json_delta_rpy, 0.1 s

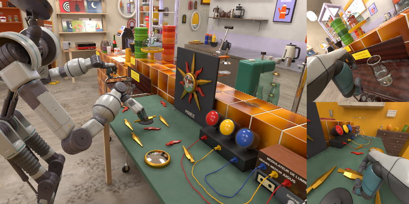R 692 -14 57, 45 10 -89, 35 -93 7, 10, tips 25 36 133, 26 77 136, 9 56 79. L 475 715 148, 23 28 -93, -52 -78 -36, 18, tips 24 -31 133, 25 -85 135, 9 -54 93. Base. Camera 572 -1304 707, 12 92 -38, 99 -12 2

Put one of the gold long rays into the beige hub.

{"right": {"position": {"x": -12.3, "y": 19.7, "z": 0.4}, "rotation": {"roll": 0.0, "pitch": 0.1, "yaw": 1.0}, "grip": 0.00, "thumb": {"thumb_x": -0.3, "thumb_y": -2.0, "thumb_z": 0.5}, "index": {"index_x": -0.1, "index_y": 2.2, "index_z": 0.8}}}
